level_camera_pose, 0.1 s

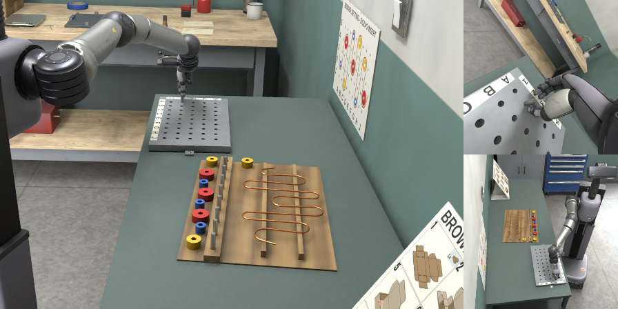R -133 632 1781, 0 100 0, -12 0 99, 23, tips 12 22 104, 20 57 105, 5 57 106, -8 34 53. Base. Camera 689, 2 43 90, 100 -4 0
R467658695500600500488500599023t500500500i500500500m500500500r500500500 B500500500

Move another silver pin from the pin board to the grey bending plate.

R469651688500600500488500599024t501500500m500501500r500500502
